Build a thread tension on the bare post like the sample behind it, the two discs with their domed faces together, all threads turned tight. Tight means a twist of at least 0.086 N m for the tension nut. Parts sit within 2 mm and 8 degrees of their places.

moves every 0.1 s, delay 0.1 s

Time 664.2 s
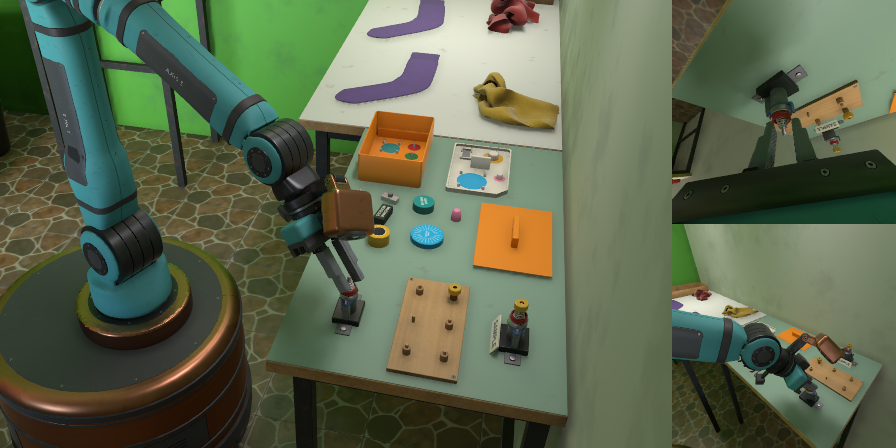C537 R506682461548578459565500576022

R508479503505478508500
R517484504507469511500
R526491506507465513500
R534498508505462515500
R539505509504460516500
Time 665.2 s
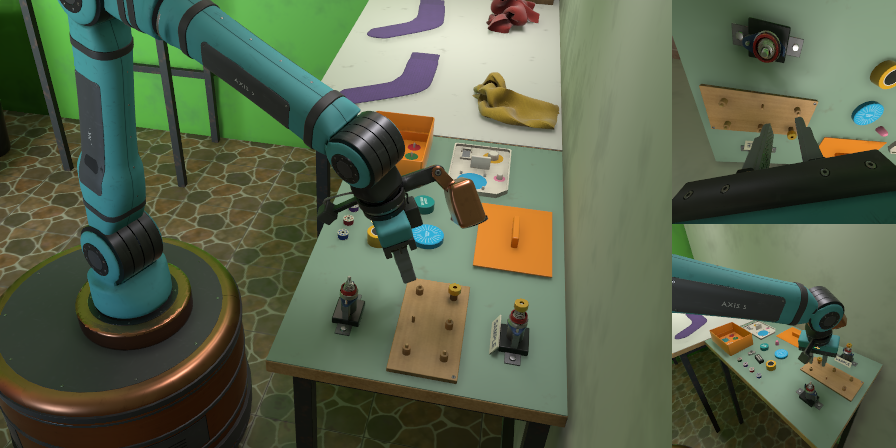C537 R528679466527596506477501597031

R540515508492459515500
R536513507491464513500
R529510506492471510500
R518506504494481506500
R508502503497490502500
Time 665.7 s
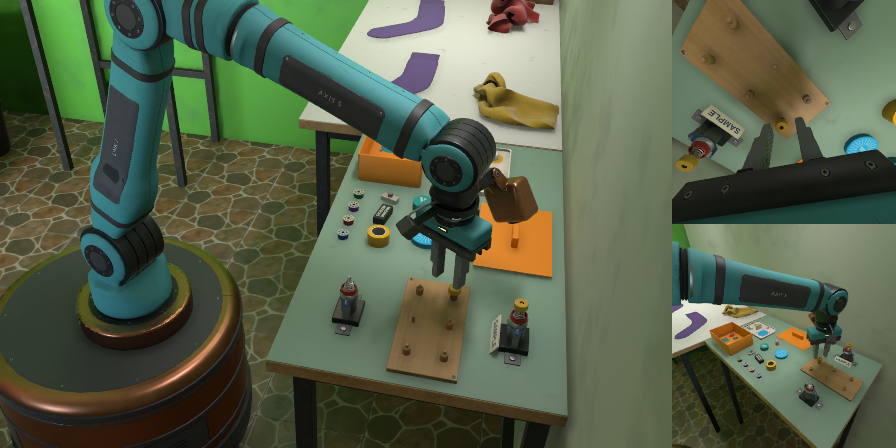C537 R545686468502600502428500569031

hold
hold
hold
R500500501
R500505501
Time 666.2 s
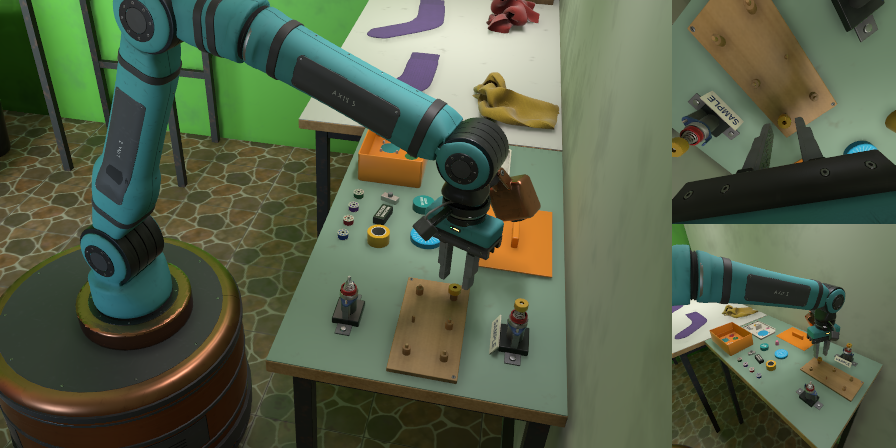C537 R547687469500600500422500563031

R500510502
R500514502
R500514502
R499510501
hold
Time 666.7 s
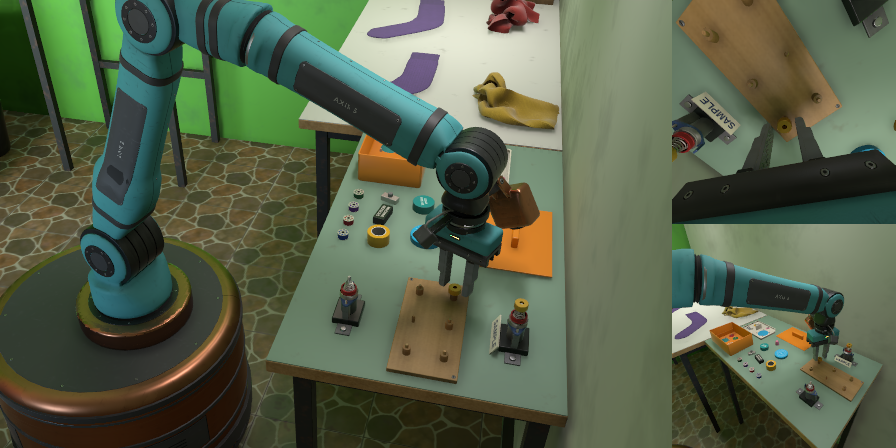C537 R547691469500600500422500563031

hold
hold
R500498501500500500486
hold
hold
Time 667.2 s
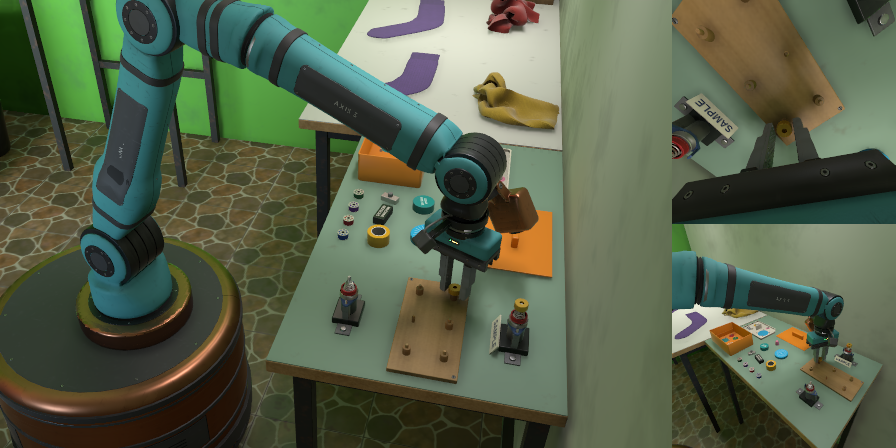C537 R547693469500600500422500563019

R499499501
hold
R499499501500500500497
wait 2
R499491501500497500500
R497483501500493500500
R483474498500479500500
R467471496500466500500
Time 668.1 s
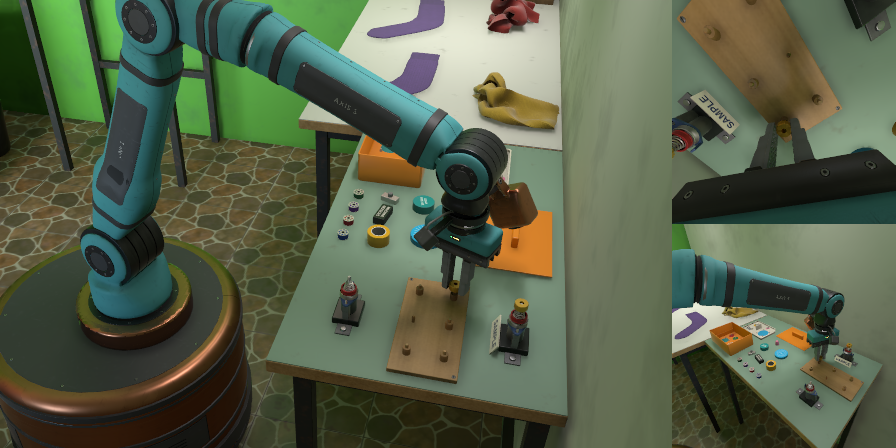C537 R547690469500600500419500559019

R450470493500455500500
R441472491500452500500
R437474491500452500500
R436477490500452501500
R438482491499453501500
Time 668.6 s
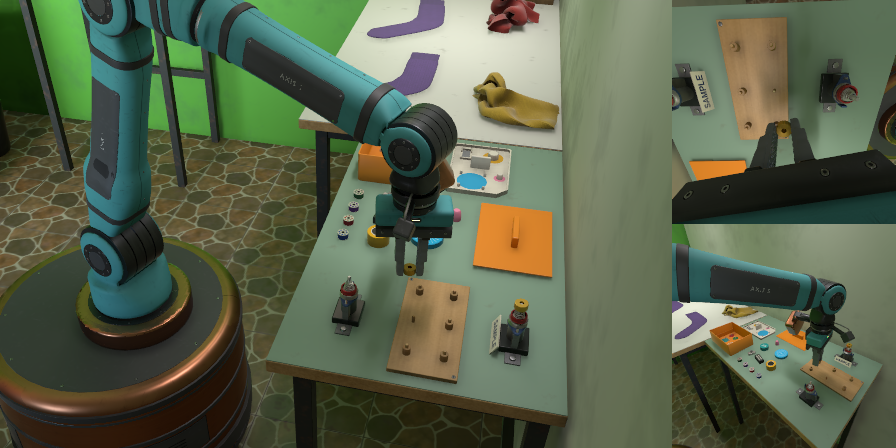C537 R525678466501600500400501497019

R443488492499455501500
R455496494500463501500
R470503496500471501500
R485505498500483501500
hold
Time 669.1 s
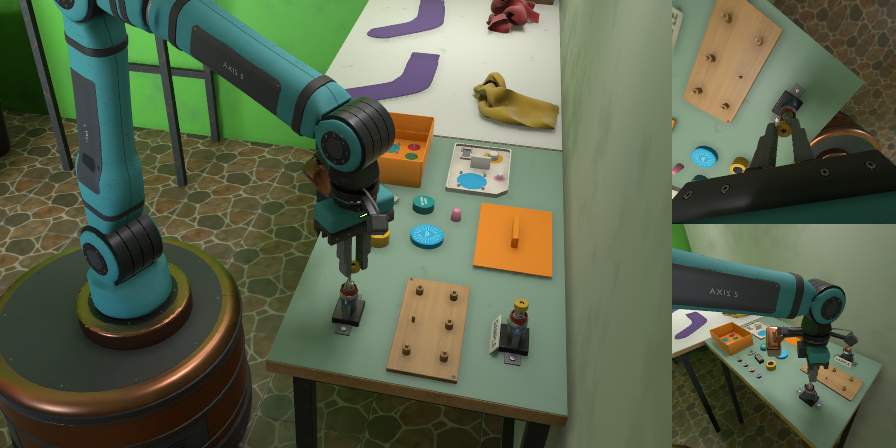C537 R505676462500600500418500443019

hold
hold
hold
R499501501
R499503501
R499505501
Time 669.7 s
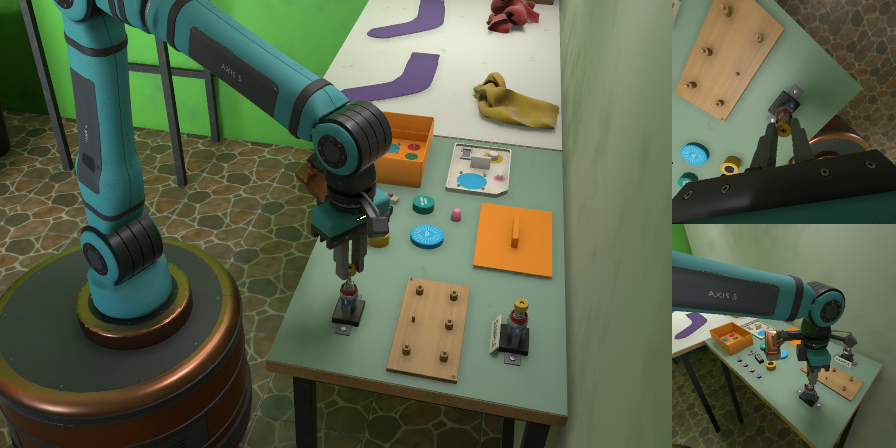C537 R504677462500600500420500440019

R499505501
R499505501
R499505501500504500500
R499503501500523500500
R500501501500545499500
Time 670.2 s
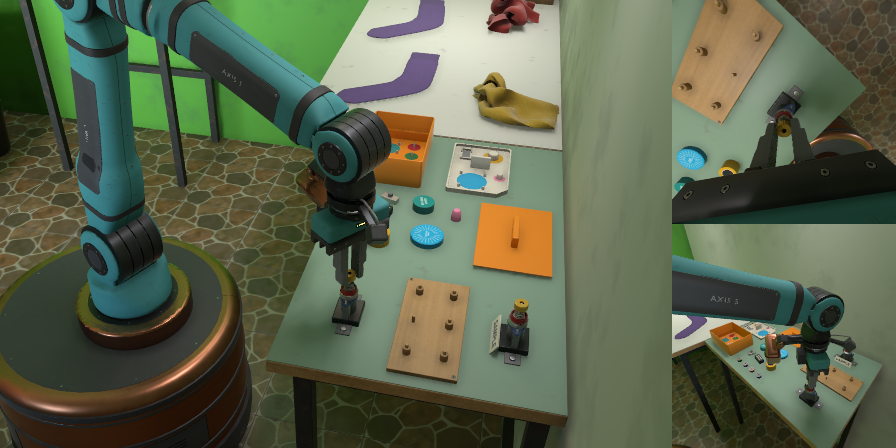C537 R504680462500600500419500442019

R500499501500561499500
R500499501500567499500
R499499501500568500500
R499499501500569500500
R499499501500569500500
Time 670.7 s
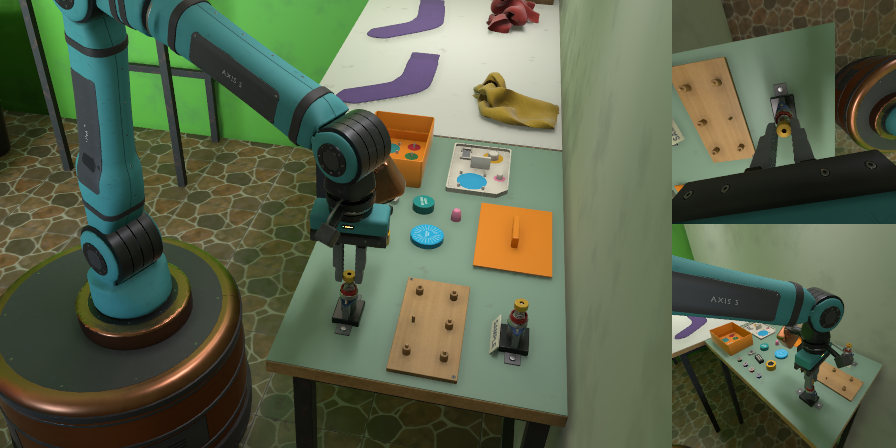C537 R504680462500600500404500528019

R499499501499569499500
R499499501499568499500
R499499501499568499500
R499499501500568500500
R499499501500569500500
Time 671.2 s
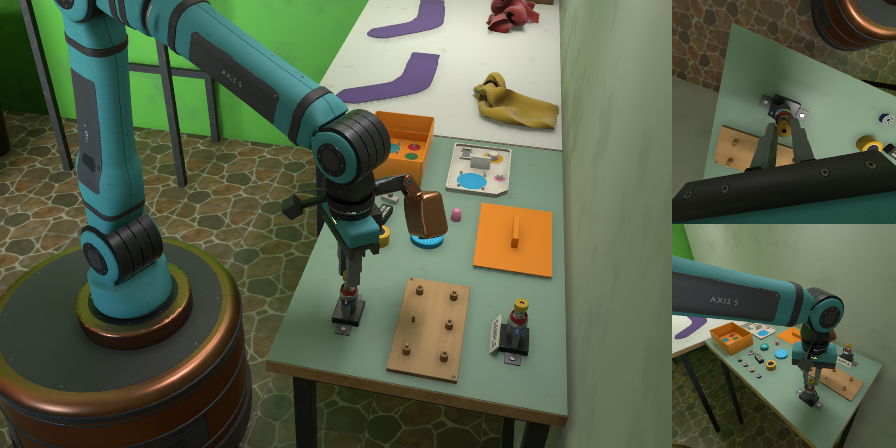C537 R504680462500600500474500597019

R499499501500569500500
R500499501499568500500
R500499501499568500500
R500499501499568500500
R499499501499569500500
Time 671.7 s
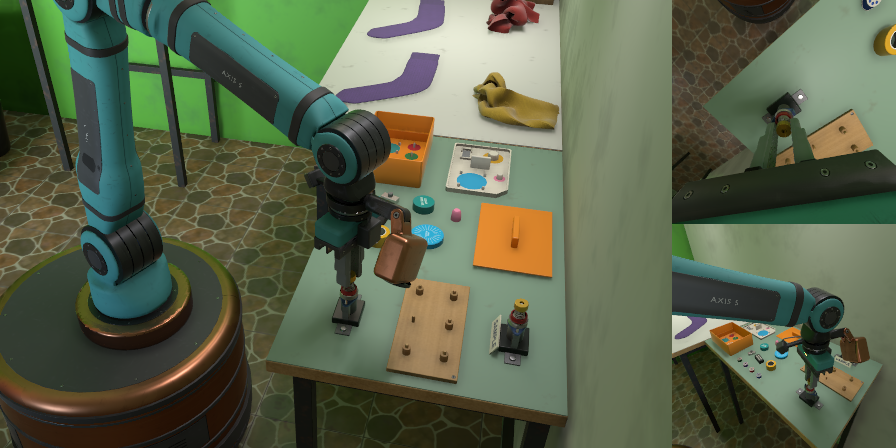C537 R504680462500600500570500572019

R499499501499568500500
R499499501500568500500
R499499501500568500500
R499499501500569500500
R499499501500569500500
